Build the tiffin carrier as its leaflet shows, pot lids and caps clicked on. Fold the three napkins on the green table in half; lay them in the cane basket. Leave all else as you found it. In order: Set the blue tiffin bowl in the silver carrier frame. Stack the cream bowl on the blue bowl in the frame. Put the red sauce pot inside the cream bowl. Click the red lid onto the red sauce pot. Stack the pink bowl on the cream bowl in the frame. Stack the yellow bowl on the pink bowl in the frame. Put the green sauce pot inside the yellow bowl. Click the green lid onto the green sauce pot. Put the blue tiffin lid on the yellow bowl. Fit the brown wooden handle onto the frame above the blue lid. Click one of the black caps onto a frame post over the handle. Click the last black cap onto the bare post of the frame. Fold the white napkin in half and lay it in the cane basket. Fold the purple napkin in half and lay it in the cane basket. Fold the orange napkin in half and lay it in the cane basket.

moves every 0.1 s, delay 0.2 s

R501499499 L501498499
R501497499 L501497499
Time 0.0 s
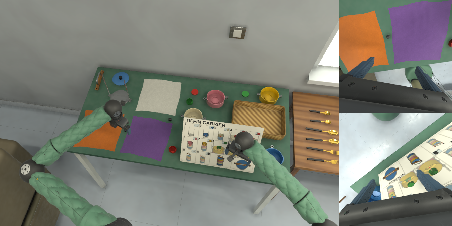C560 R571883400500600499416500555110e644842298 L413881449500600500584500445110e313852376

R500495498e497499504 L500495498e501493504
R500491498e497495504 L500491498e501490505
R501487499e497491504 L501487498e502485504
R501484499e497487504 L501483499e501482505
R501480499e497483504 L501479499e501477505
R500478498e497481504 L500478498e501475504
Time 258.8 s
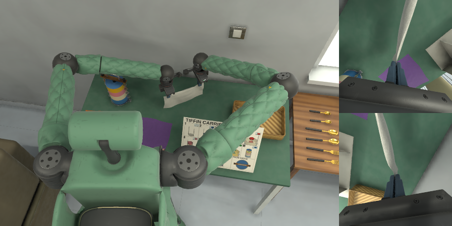C560 R527874514500600500466500594002e605765430 L480874497500600500534500406002e361777478

R509492474500517500500 L504493503500517500500
R507493478500514500500 L504493503500514500500
R504495482499511500500 L503494502500511500500
R502496487500508500500e501499499 L502496501501507500500e508500501
R501497493e498499502 L500497500501504500500e508501501
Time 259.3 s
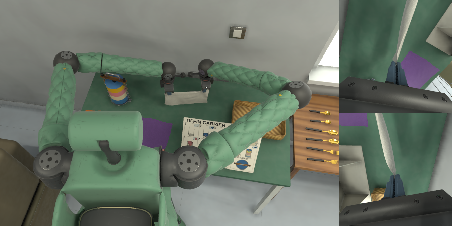C560 R533870501500600500496500600002e615765418 L482870499500600500504500400002e363775478

Le508502501
hold
hold
hold
hold
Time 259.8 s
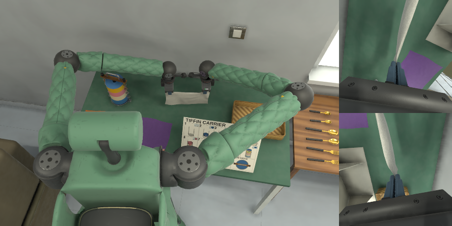C560 R534870499500600500501500600002e616764416 L483870499500600500499500400002e364773478

hold
L498499498
hold
hold
hold
hold
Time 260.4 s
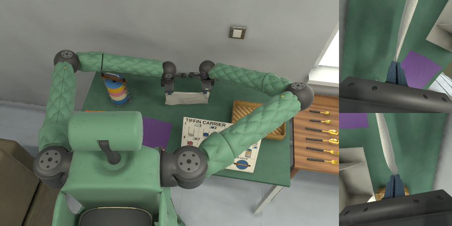C560 R534870499499600500501500600002e616764416 L483870499500600501499500400002e364773478

B500496499
B499489496
B499482494
L503499498500500500500 B499477493
B498471490
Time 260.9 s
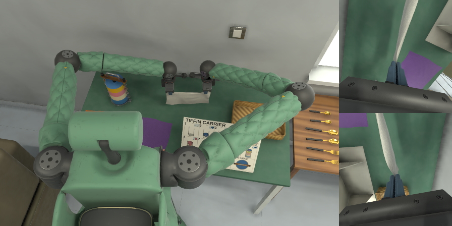C560 R536870498500600500502500600002e619764415 L485870499500600500498500400002e367773479

B498466488
B498461487
B497459486
B496455484
B497453484
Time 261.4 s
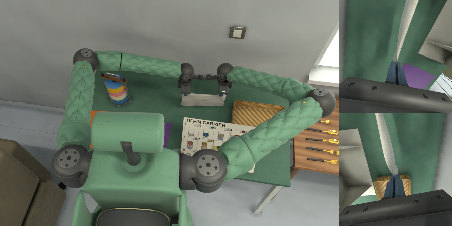C560 R559870493499600500506500600002e638764407 L509870496500600500494500400002e390774480

B497452484
B496451482
B496452483
B497453484
B497456485
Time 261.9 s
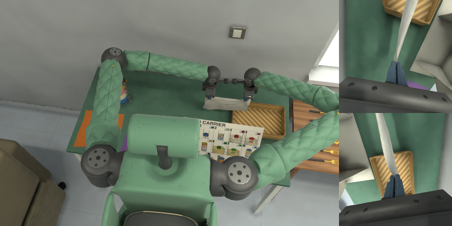C560 R594870483500600500512500599002e667764392 L543870489500600500489500401002e423774480

B497459485
B498465488
B498469489
B498473491
L499498499 B499479493
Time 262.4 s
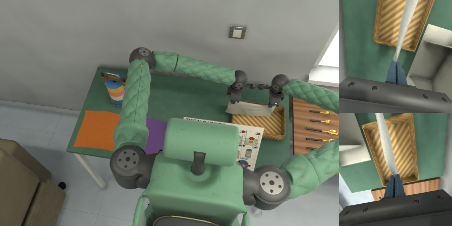C560 R625870472499600500517500599002e693764378 L575870481500600500483500401002e453774479

B499486495
B499493497
hold
hold
hold
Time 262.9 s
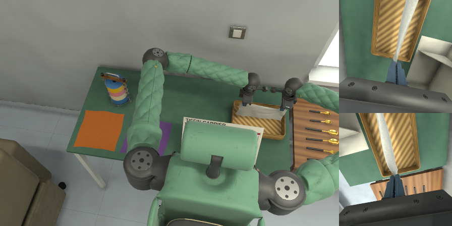C560 R638870467499600500519500598002e704764371 L588870477500600500481500402002e467774477

hold
hold
hold
L499498499
hold
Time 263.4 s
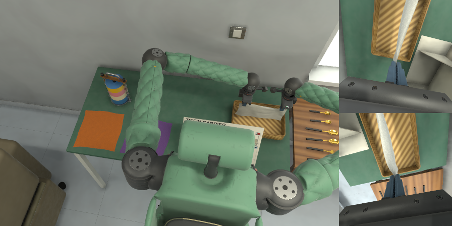C560 R638870467500600500519500598002e704764371 L588870477500600500481500402002e468774477

R497497499
hold
hold
hold
hold
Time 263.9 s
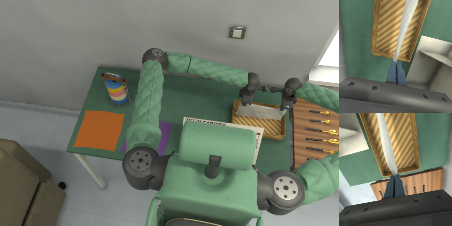C560 R638870467500600500519500598002e704764371 L588870477500600500481500402002e467773477

hold
hold
R499499498 L499499498
R499502496 L499502496
R500505493 L500506493
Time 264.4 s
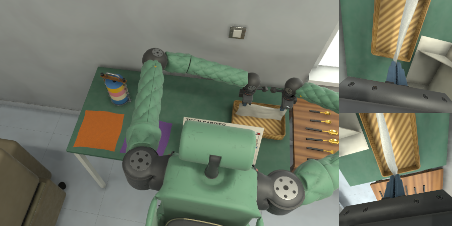C560 R638870467499600500519500598002e704764371 L588870477500600500481500402002e467774477

R501509489 L501510489
R503513487 L502513486
R503515486 L503514485
R503515485500499500500 L503514485500499500500
R502514485 L502514485
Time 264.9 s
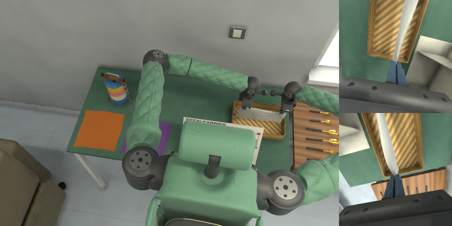C560 R638874463500600500519500598002e705766369 L588875473500600500481500402002e468777477

R502514485 L502515485e510511500
R502515485 L502515485e511511500
R502514486 L503513485
R502510489 L502510487
R501507491e497504504 L501508491
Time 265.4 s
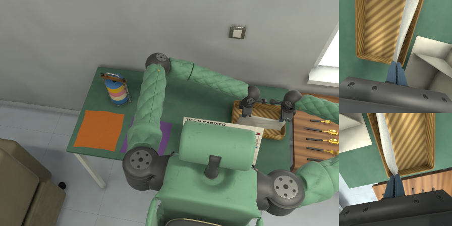C560 R638883456500600500518500598002e706769365 L588883465500600500482500402002e471781476

R500503494e497500505 L499504495
Re497501505
hold
hold
hold
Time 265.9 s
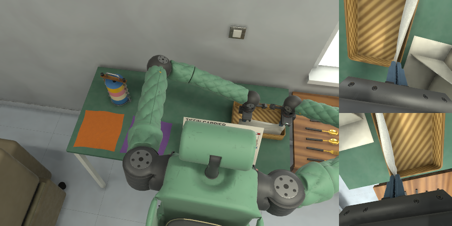C560 R638887452499600500518500598002e707770364 L588887461500600500482500402002e472784476

hold
L500498499
L501498499
hold
hold
